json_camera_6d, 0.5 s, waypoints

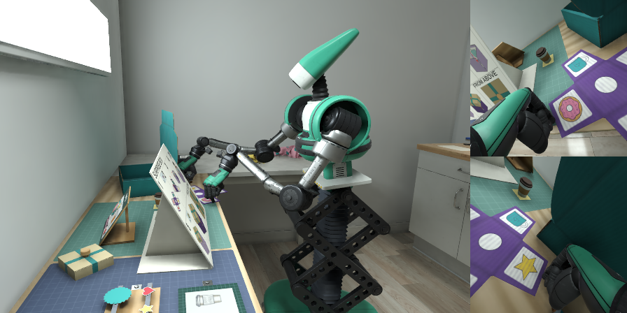R -235 133 1512, 2 97 24, -85 14 -50, 0, tips 21 44 80, 18 45 124, 6 44 74, -10 40 66, -22 38 59. L -91 182 1289, 4 97 24, 85 -15 50, 0, tips 21 -44 80, 18 -44 123, 6 -44 74, -10 -40 66, -22 -38 60. Base. Camera 454, 2 -98 -20
{"right": {"position": [-0.235, 0.133, 1.512], "rotation": [0.524, 0.194, -0.829, -0.852, 0.143, -0.504], "gripper": 0.000, "thumb": [0.021, 0.044, 0.080], "index": [0.018, 0.045, 0.124], "middle": [0.006, 0.044, 0.074], "ring": [-0.010, 0.040, 0.066], "little": [-0.022, 0.038, 0.059]}, "left": {"position": [-0.091, 0.182, 1.289], "rotation": [-0.523, -0.185, 0.832, 0.852, -0.154, 0.501], "gripper": 0.000, "thumb": [0.021, -0.044, 0.080], "index": [0.018, -0.044, 0.123], "middle": [0.006, -0.044, 0.074], "ring": [-0.010, -0.040, 0.066], "little": [-0.022, -0.038, 0.060]}, "base": [0.000, 0.000, 0.000]}

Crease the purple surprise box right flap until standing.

{"right": {"position": [-0.232, 0.120, 1.504], "rotation": [0.527, 0.173, -0.832, -0.849, 0.153, -0.506], "gripper": 0.000, "thumb": [0.021, 0.045, 0.081], "index": [0.017, 0.052, 0.126], "middle": [0.006, 0.043, 0.075], "ring": [-0.010, 0.040, 0.066], "little": [-0.022, 0.038, 0.060]}, "left": {"position": [-0.093, 0.184, 1.291], "rotation": [-0.522, -0.186, 0.832, 0.852, -0.155, 0.500], "gripper": 0.000, "thumb": [0.021, -0.044, 0.080], "index": [0.017, -0.051, 0.125], "middle": [0.006, -0.043, 0.074], "ring": [-0.010, -0.040, 0.066], "little": [-0.022, -0.038, 0.060]}, "base": [0.000, 0.000, 0.000]}
